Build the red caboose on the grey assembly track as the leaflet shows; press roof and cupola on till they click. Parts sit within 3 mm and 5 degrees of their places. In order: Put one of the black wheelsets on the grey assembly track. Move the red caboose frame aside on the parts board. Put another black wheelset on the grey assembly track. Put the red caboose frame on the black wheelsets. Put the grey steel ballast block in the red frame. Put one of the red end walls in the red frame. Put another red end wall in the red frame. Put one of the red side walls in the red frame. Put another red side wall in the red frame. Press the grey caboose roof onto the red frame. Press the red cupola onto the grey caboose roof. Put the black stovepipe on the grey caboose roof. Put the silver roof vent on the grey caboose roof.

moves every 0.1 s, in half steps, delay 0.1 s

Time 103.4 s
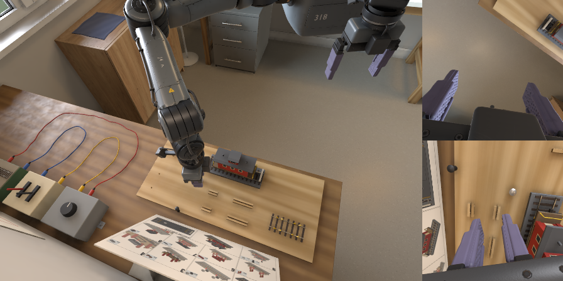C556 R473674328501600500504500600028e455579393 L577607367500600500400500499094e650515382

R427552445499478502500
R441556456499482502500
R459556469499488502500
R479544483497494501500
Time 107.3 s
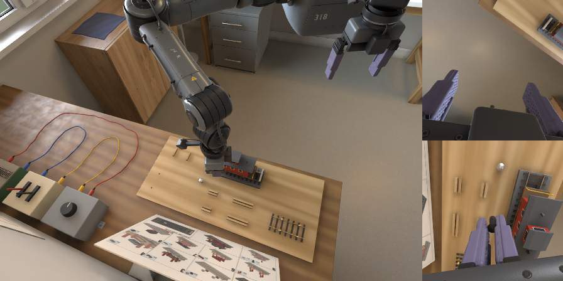C556 R493668335500600500502500600012e455575393 L577607367500600500400500499094e650515382

R590496548501512498500
R570510538503508499500
R550518526503506499500
R525514512
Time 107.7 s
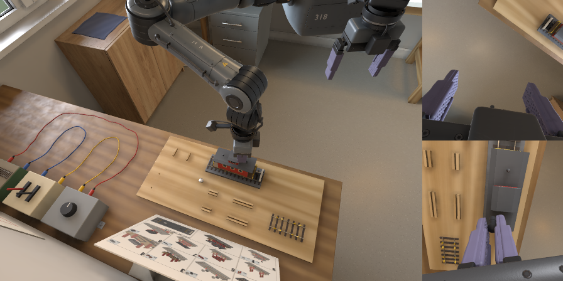C556 R512667345499600500510500600012e458574388 L577607367500600500400500499094e650515382

R507506503
hold
R500500500
hold
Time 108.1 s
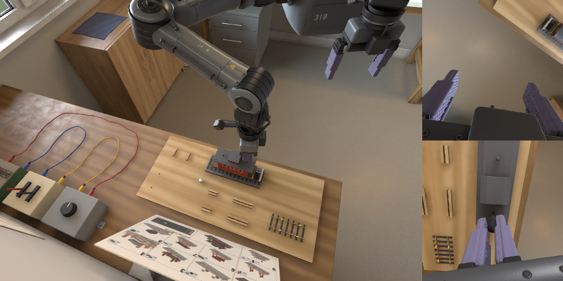C556 R515669347500600500511500599012e460575386 L577607367500600500400500499094e650515382

hold
R500508500
R500516500
R500520500
R500520500
